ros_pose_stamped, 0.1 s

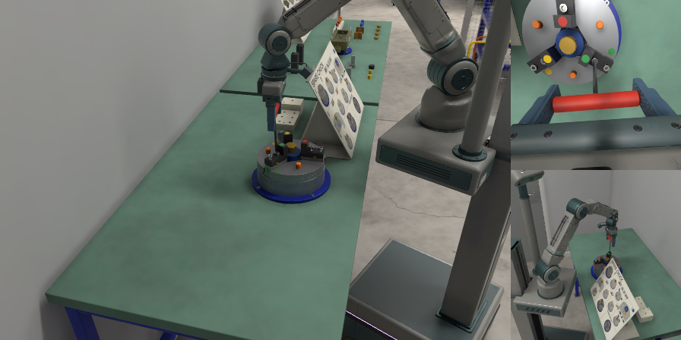R 375 452 1084, 1 1 -100, -48 87 0, 95. Base. Camera -357 1366 1679, 56 -62 -55, -76 -65 -4
pose: {position: {x: 0.3752, y: 0.4521, z: 1.0836}, orientation: {x: -0.250, y: 0.968, z: 0.001, w: 0.008}}
gripper: {position: 0.0951}
base: {forward: 0.0000, left: 0.0000, turn_left: 0.000}

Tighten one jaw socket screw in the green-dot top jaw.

pose: {position: {x: 0.3744, y: 0.4511, z: 1.0874}, orientation: {x: -0.249, y: 0.969, z: 0.001, w: 0.008}}
gripper: {position: 0.0852}
